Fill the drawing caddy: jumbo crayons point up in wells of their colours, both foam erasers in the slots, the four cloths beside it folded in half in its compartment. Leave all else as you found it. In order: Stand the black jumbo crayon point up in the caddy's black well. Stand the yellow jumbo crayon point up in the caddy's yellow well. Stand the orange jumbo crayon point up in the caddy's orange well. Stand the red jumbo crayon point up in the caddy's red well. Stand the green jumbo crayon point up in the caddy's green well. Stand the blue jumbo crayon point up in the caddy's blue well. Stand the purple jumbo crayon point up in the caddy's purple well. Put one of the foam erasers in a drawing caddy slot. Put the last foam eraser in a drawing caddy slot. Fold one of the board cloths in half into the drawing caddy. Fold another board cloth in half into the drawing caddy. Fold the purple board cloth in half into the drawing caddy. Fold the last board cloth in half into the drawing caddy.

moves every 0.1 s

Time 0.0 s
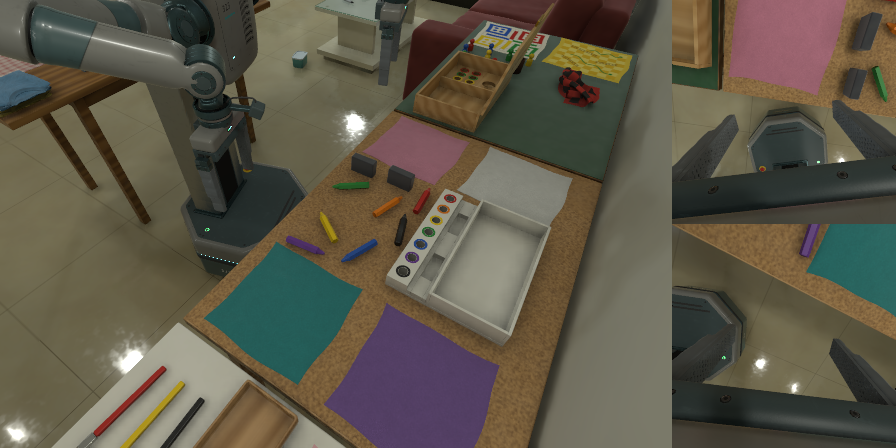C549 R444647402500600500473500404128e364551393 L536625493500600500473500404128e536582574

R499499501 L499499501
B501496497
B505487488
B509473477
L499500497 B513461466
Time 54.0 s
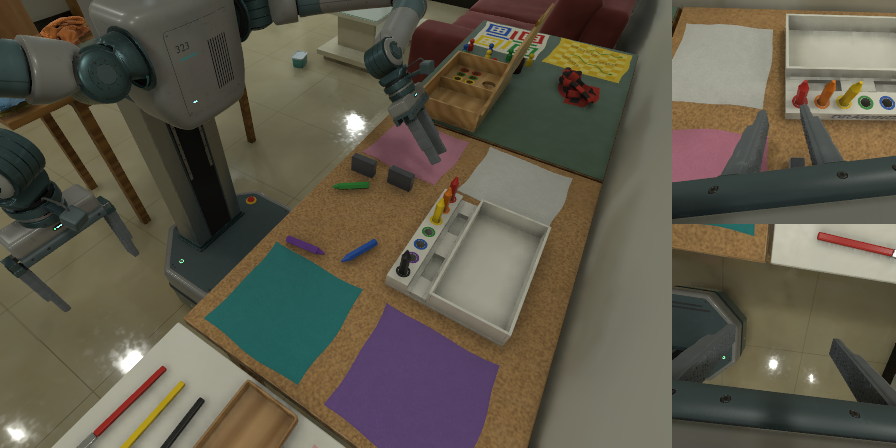C549 R394647342500600500445500417128e315551358 L565650433555575463458487410047e549587540

L498497517499480512500
L498497518499479512505
L498497518499479512500
L498498518499480512504
L498497517499480512500
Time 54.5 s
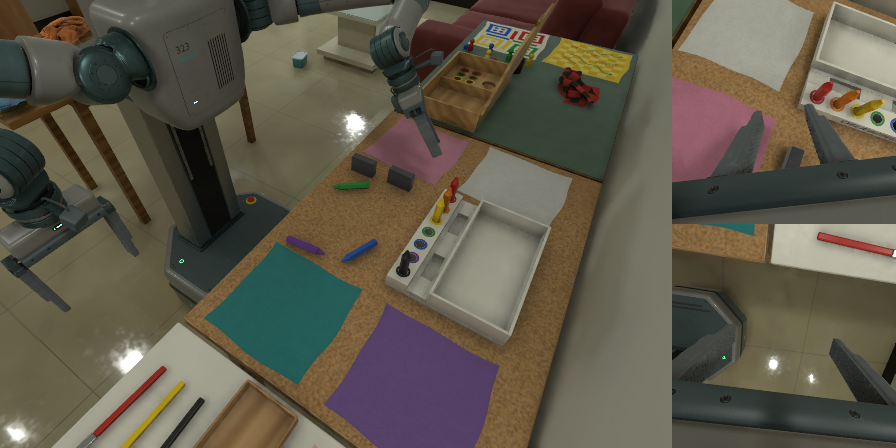C549 R394647342500600500445500417128e315552358 L564649440550584478490480403056e549585538

L498497517499480512505
L497497517499480512500
L497497517499480512504
L497497517499480512500
L497497517499480512505
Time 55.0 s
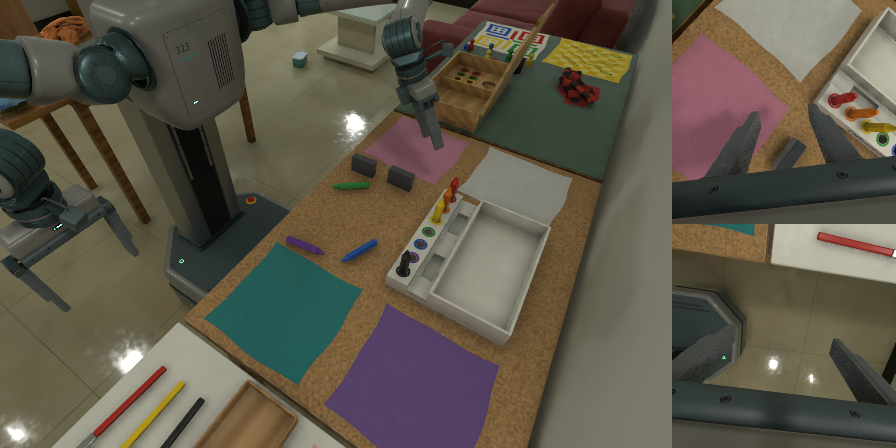C549 R394647342500600500445500417128e315552358 L563648447539591489522479405070e549584538

L496497517499480512500
L496497517499480512504
L496497516499480512500
L496497516499479512504
L496497515499479512500
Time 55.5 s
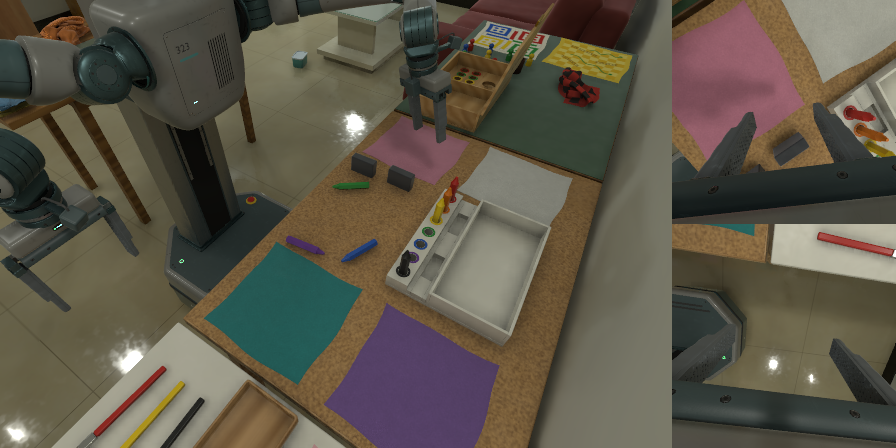C549 R394647342500600500445500417128e315552358 L561647453524597498553485417078e549584540

L496496515499480512505e500500506
L496496515499480512500e500500506
L496496515499480512503e499498510
L496496515499481511500e499500510
L496496513499483510500
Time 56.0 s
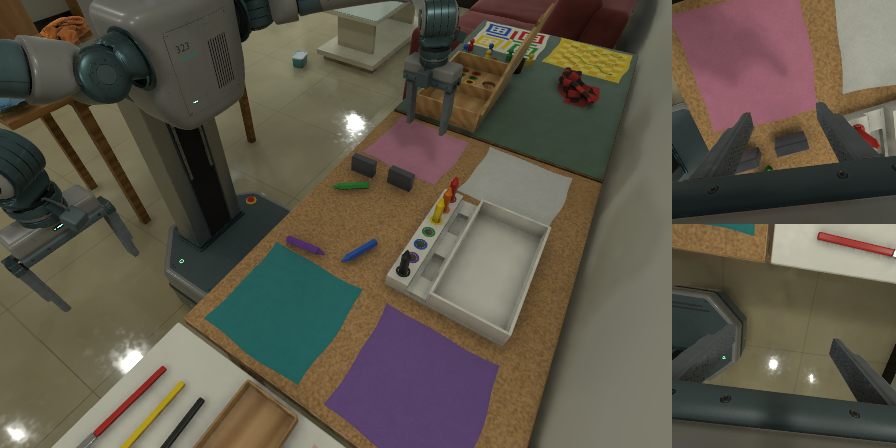C549 R394647342500600500445500417128e315552358 L560646459507600501577495436086e549584543

L497496511499486509500
L497497508499490507500
L499498505499494504500
L499499503500497502503
L499499501500499500500
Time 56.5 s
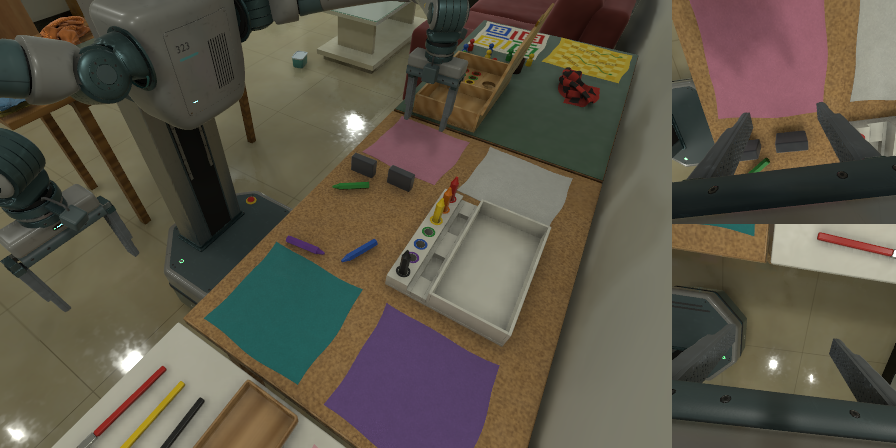C549 R394647342500600500445500417128e315551358 L559645462500600500584500446089e548585546

L499499501
hold
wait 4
R500499502500501500500
R501499502500502499500
R503500503500503499500
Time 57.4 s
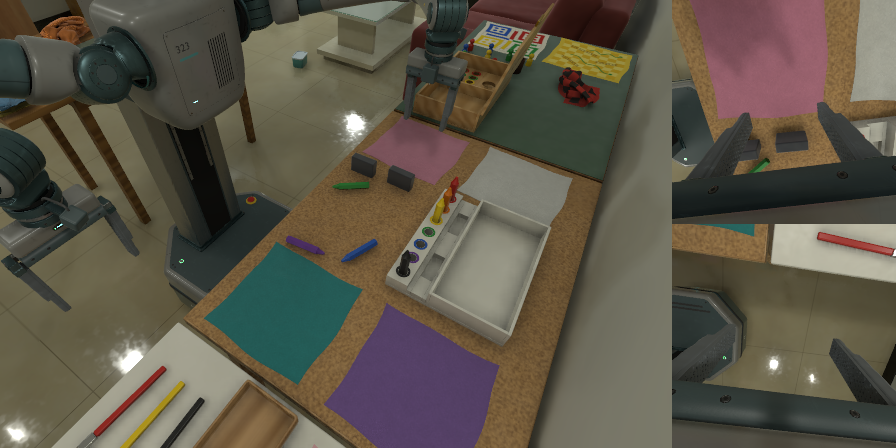C549 R394647342500600500444500417128e315551358 L559645462500600500584500446089e548585546

R504501504500505498500
R506501505501506498500e500507495
R507501506501508497500e500511494
R508502507501510497500e499512493
R510502507502511497500e499511493
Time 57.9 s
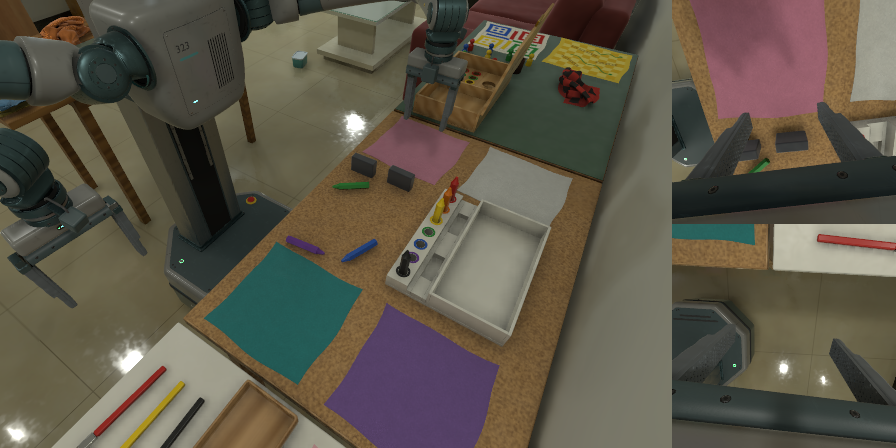C549 R397648344503600501436503423128e314554357 L559645462500600500584500446089e548584546

R511502508502513496500e500511494
R513502509502514496500e500514493
R514503511503516495500e500515493
R516503512504517495500e500518491
R517502513504518494500e500518492
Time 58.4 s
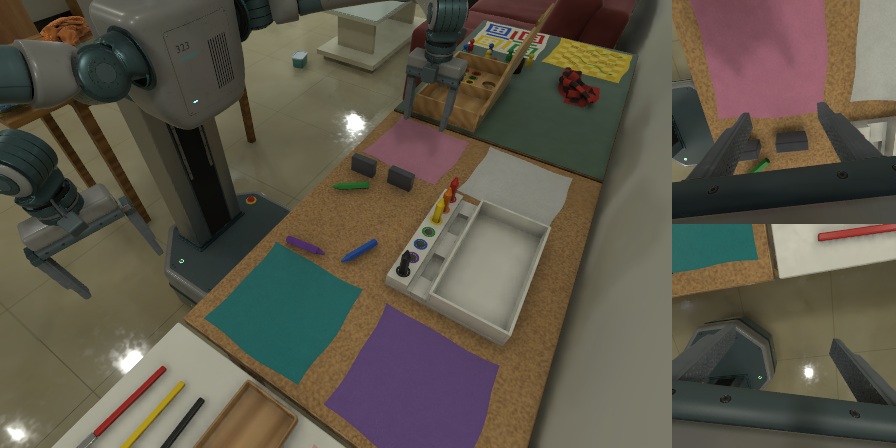C549 R402649348510599504421510439128e314559354 L559645462500600500584500446089e548584546

R519502514505519494500e501519491
R520501514505520494500e501520491
R521501515507522494500e502522490
R521501516507523494500e502523490
R522501518509523494500e503525489
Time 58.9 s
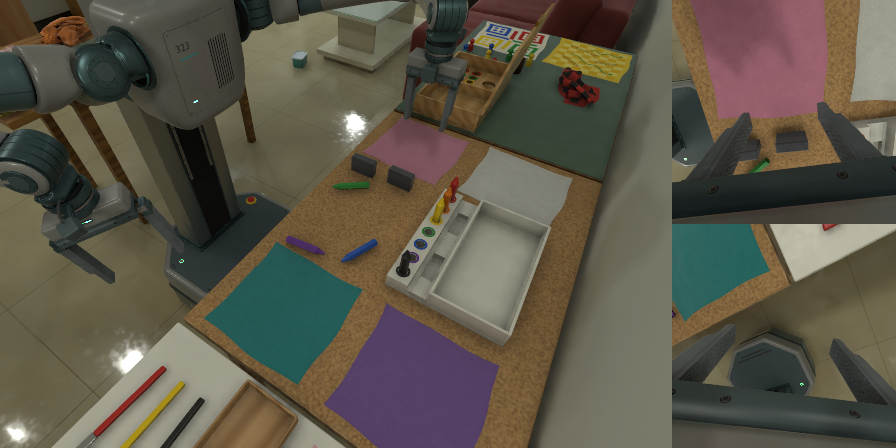C549 R411650353520598507408521467128e314567351 L559645462500600500584500446089e548585546

R523501519509524494500e503525489
R524501519510525494500e506529488
R525500519511525495500e506530487
R526501520513525495500e507532487
R527502520514525495500e511536486
